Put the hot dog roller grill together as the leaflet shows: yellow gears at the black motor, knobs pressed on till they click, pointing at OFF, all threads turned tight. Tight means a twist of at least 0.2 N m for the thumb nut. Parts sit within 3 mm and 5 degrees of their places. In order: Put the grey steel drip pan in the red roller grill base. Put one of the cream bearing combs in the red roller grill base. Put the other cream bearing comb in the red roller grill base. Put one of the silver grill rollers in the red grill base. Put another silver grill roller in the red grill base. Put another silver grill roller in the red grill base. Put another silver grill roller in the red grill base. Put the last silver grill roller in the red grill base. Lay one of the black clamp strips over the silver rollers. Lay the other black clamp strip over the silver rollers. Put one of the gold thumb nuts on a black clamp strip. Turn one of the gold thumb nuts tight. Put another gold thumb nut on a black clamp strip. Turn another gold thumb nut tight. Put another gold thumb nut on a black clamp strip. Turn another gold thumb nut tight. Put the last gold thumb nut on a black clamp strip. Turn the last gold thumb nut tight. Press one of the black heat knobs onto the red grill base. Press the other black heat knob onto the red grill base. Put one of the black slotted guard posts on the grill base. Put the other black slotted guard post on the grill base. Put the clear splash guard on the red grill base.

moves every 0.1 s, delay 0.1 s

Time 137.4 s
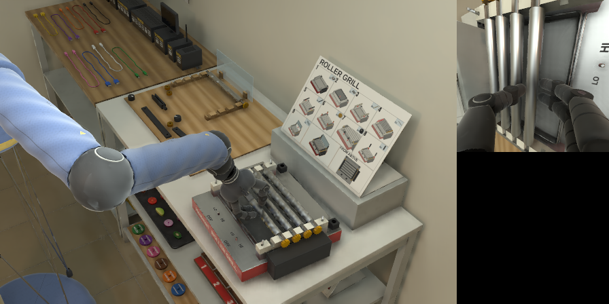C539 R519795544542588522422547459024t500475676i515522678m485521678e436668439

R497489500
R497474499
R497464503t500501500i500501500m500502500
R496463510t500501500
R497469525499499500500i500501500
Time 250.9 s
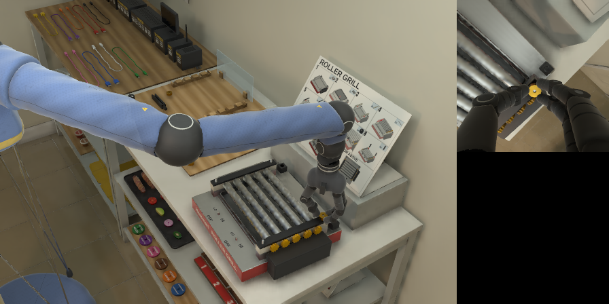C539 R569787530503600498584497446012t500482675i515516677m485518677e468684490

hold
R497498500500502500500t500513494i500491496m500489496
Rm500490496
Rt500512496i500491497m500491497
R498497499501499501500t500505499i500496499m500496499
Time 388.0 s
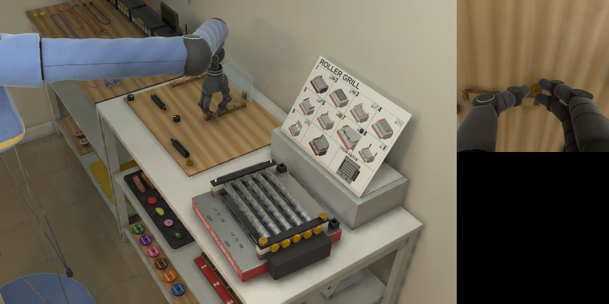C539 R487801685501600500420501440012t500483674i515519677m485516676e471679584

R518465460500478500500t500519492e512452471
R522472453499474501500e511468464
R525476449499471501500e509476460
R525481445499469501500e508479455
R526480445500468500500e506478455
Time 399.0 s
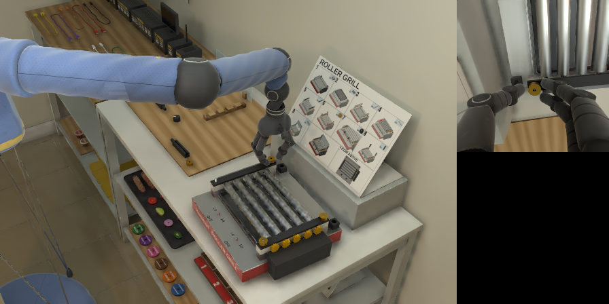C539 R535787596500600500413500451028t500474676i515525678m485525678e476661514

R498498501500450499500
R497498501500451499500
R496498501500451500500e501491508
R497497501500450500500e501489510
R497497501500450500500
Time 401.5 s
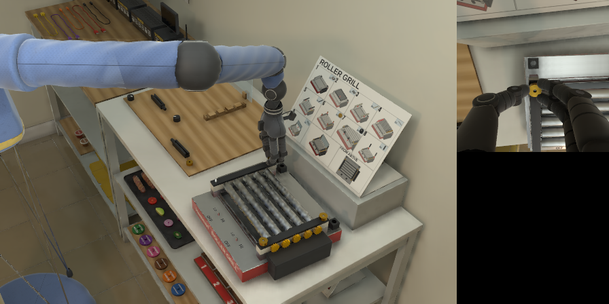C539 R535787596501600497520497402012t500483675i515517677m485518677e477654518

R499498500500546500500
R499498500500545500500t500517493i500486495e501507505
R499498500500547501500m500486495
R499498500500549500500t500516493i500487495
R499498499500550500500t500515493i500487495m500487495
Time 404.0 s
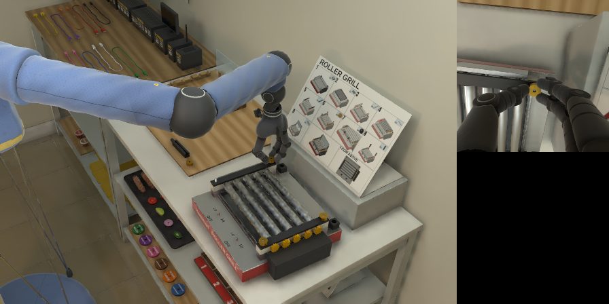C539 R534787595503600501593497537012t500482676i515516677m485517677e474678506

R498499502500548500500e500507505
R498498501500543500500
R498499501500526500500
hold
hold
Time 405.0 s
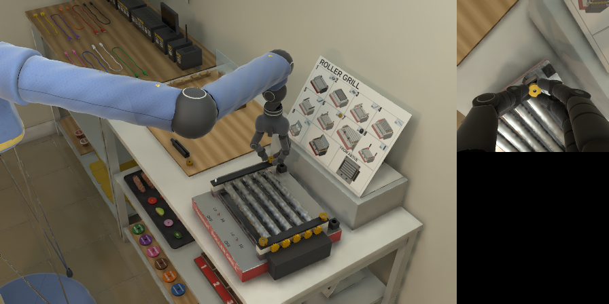C539 R534787595500600500598500482015t500480676i515517678m485518678e474679508

R498498499500473500500t500497500i500504500m500504500
R498498499500459500500t500495500i500506500m500505500
R498498499500453499500t500495500m500505500e502494504
R499498499500453499500m500503500
R499497499500453500500
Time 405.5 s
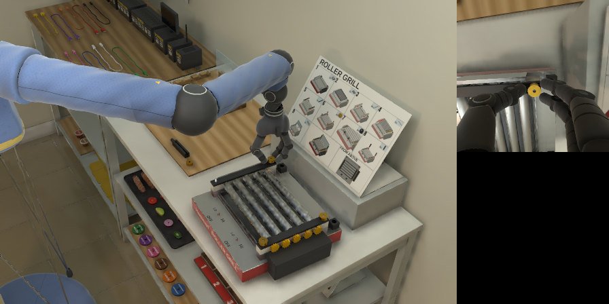C539 R534787595500600500586500551027t500474676i515524678m485525678e475676508

R499498499500452500500e501494504
R500498500500452499500
R500498499500453499500t500500501
R499498500500453500500e501494505
R499498500500452500500i500501500
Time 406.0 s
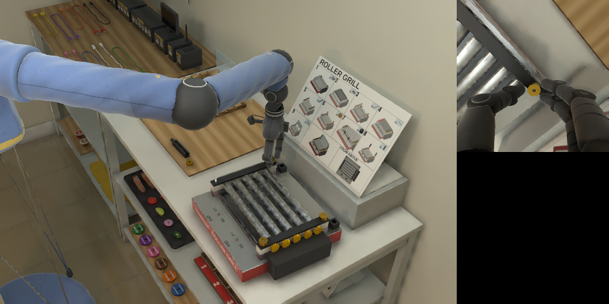C539 R535787594500600500513500599028t500474677i515524678m485525678e475672509

R500497501500452499500
R500498500500453499500e502494506
R500498501500453500500
R499498501500452500500
R499498501500452499500e502492507
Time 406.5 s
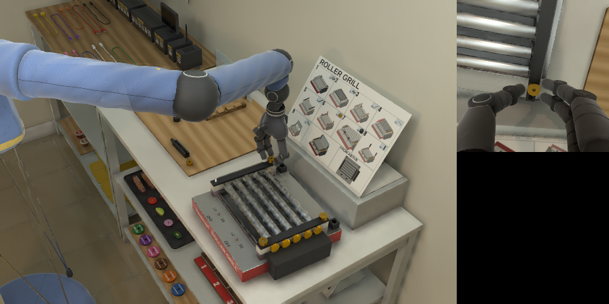C539 R535787595500600500430500572029t500474677i515525678m485525678e476668511

R499497501500451499500
R499498501500450499500
R499499502500450499500
R498498502500451500500
R498498502500451500500e502489510
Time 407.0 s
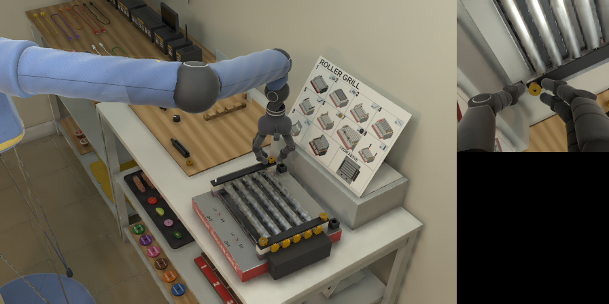C539 R535787595500600500401500486029t500474677i515525678m485525678e476663513

R498497501500450499500
R498497501500450499500
R497498501500451500500
R497498501500451500500e501490508
R497498501500450499500
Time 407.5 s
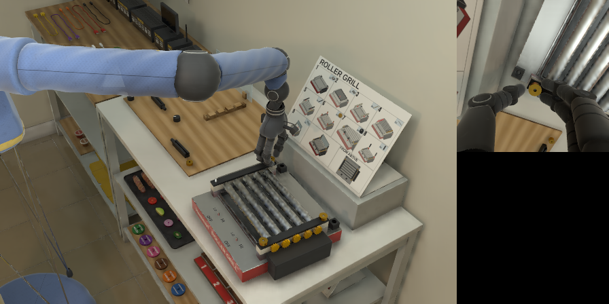C539 R535787596500600500452500412029t500474677i515525678m485525678e477656516

R497498501500450499500
R497498500500451500500
R497498500500451500500e501489510
R497498500500450500500
R497498500500450500500
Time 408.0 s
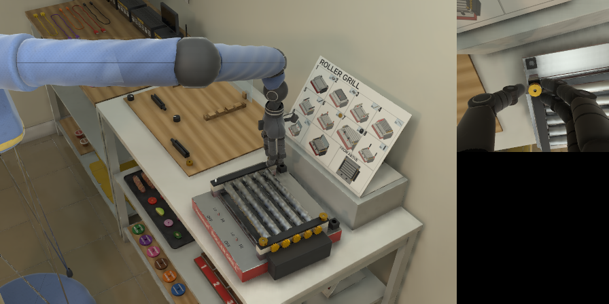C539 R535787596500600500543500410029t500474677i515525678m485525678e476649519

R497498500500451500500
R498497499500464499500
R498497500501483500500
R498499499
R499498500500500500500
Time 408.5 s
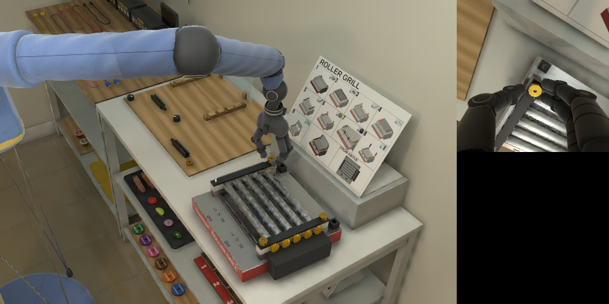C539 R534787596500600500583500444029t500474677i515525678m485525678e476645520

R498498500t500501500
R498498501499501499500t500506500i500496501m500496501
R498499500498501497500
Rt500506500i500495500m500495500e501508501
R498498500t500504500i500494500m500494500
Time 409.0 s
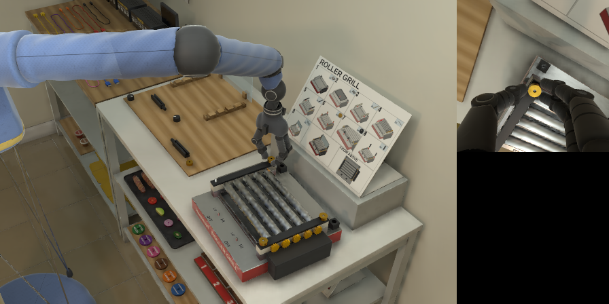C539 R534787596502600498582497443020t500479677i515522678m485522679e476646520

R498498500500503500500t500504498i500496498m500496498e501510499
R498498501500507500500t500510496i500493497m500492497
R499499501500519500500t500512495i500492497m500490496
R499498501500536500500t500510496i500493498m500491497
R499498501500547500500t500512495i500492497m500489496
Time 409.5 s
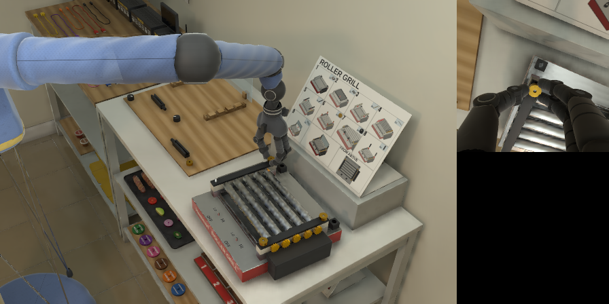C539 R534787596502600498561497421015t500482676i515518677m485520678e477650518

R500498501500550500500t500513495i500491497m500488496
R500498501500550500500t500514494i500490496m500487495
R500497500500550500500e501513503
R499498500500549500500i500490497m500488496
R499497500500547501500i500491497e502509505
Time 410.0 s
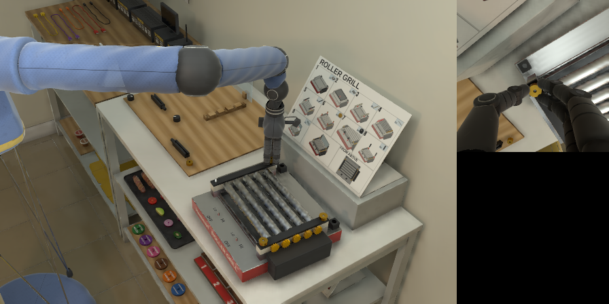C539 R535787596500600497472497404013t500483676i515518677m485519677e477657517

R499497500500545501500
R499498500500546500500
R498498499500548500500
R498498499500549500500
R498498499500550500500t500512495m500490496
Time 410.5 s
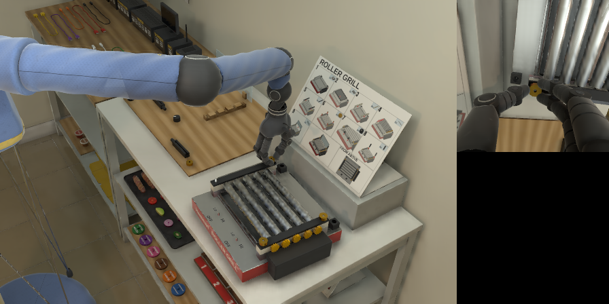C539 R536787595497600499408497461013t500483676i515518677m485518678e477662515

R498497499500550500500
R497498499500549501500e501507499
R497498500500548501500
R497497500500547500500t500513495i500492497
R497497500500548500500
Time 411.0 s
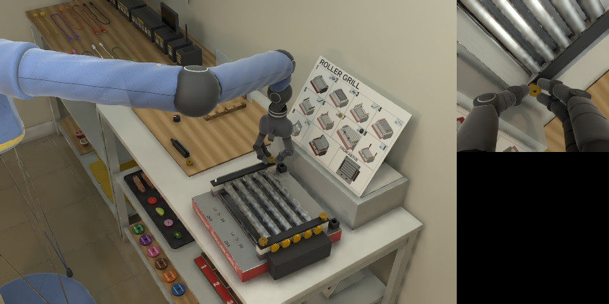C539 R536787594498600501413497550013t500482676i515517677m485518677e476667511

R497498500500548500500
R497498501500548500500e499508498
R497497501500548501500
R497497501500547501500
R497498501500547500500
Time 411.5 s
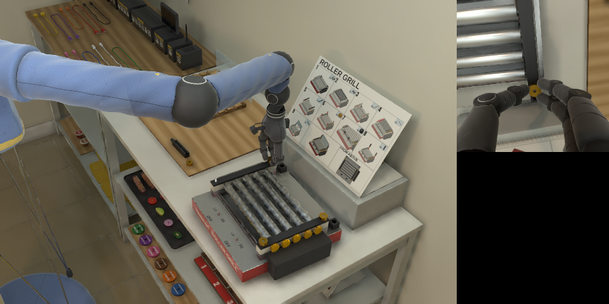C539 R535787594499600502486497599013t500482676i515517677m485518677e475672507

R497498501500548500500
R497497502500548500500e499508500
R498498502500548500500
R498498502500548500500
R498498502500548500500e500506503
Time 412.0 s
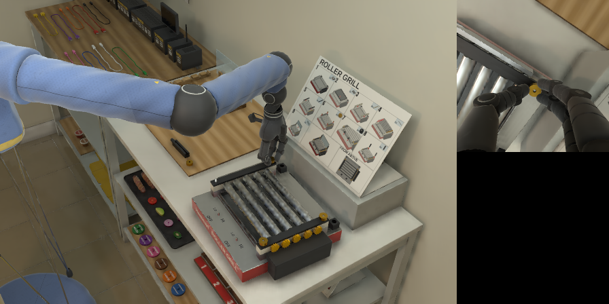C539 R534787595502600502569498572013t500482676i515517677m485518677e474676506

R498498502500547500500
R498498502500547500500
R499498502500548500500
R499498502500547500500
R499498501500533499500e501503505
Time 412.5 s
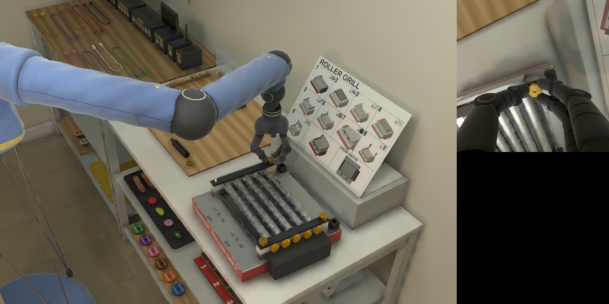C539 R534787595502600500600498492013t500482676i515517677m485518677e474680507

R499498500500515499500
hold
hold
R499497500500499502500t500512495m500492497
R499496500501498503500t500505498i500497499m500496499e503497508
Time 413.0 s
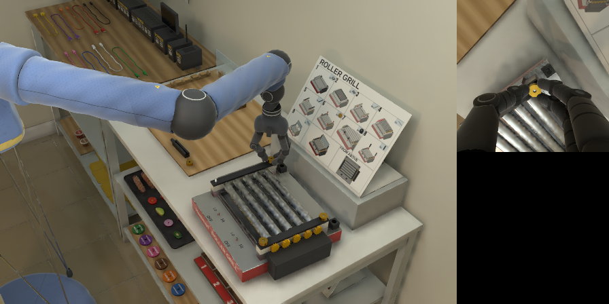C539 R534787596502600499598498478013t500482676i515517677m485518677e474679508

R499496500501493502500t500499500i500501500m500501500
R499497499500486500500t500498500i500502500m500502500
R498497499500473499500t500498500i500503500m500503500
R498497499500460500500t500497500i500504500m500504500
R498498499500453500500t500495500i500505500m500505500e502493505
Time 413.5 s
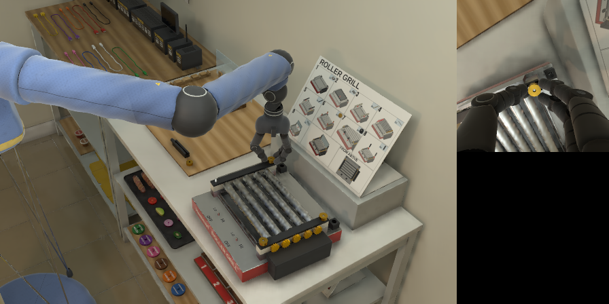C539 R534787595500600500598500518020t500478676i515521677m485521678e475677508

R499499499500452499500i500505500
R500498500500452499500i500503500
R499498499500453500500
R499497499500453500500e501493504
R500498499500453499500
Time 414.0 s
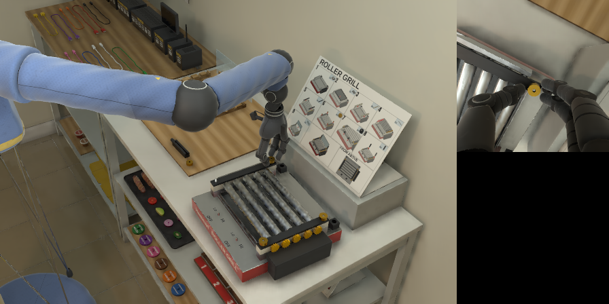C539 R534787595500600500547500588028t500474676i515525677m485525678e475673508

R500498500500452499500
R499498500500452500500e502493507
R499498501500453500500
R500498501500453499500
R500498500500453499500
